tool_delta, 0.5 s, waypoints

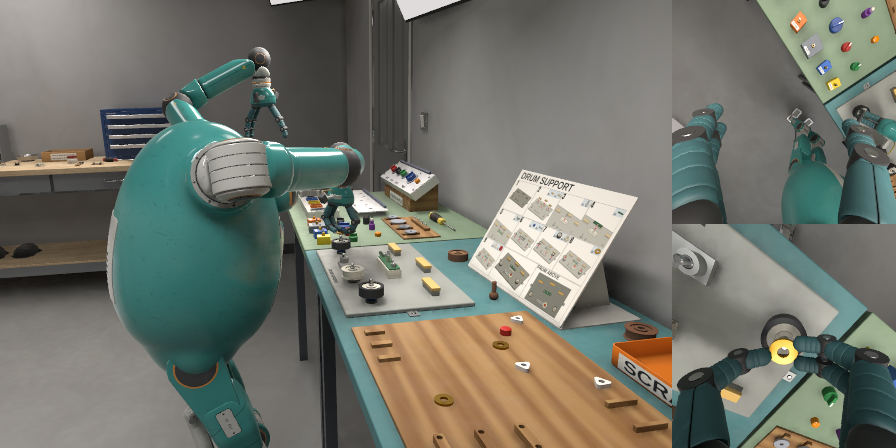R 6 403 1516, -1 100 1, -72 -2 69, 21, tips 0 -21 129, 12 17 131, -12 17 131. L -232 120 1758, 4 100 3, 87 -2 -50, 126, tips 0 75 145, 12 -74 147, -12 -74 147. Base. Camera 469, -1 24 97, 100 2 0

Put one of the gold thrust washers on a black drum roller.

R501501510507500499486t500508495i500495497m500494497 L500500500 B500500500
